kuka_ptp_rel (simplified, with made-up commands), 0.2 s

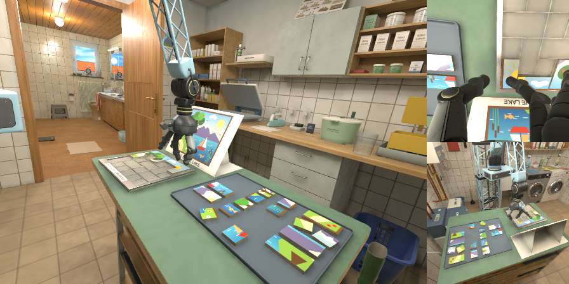R joints 25 43 9 114 -14 24 -79, 623 -174 88, 0 1 -100, 28 96 1, 33, tips 0 -29 176, 30 125 157, 0 27 178, -30 125 157. Torso joints 623. Base. Camera 29 -651 363, 84 48 -26, 51 -86 8

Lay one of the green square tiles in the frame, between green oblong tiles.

PTP_REL {A1 5.65, A2 0.85, A3 0.56, A4 -2.12, A5 -0.11, A6 1.44, A7 -4.60}
GRIP(33.2)
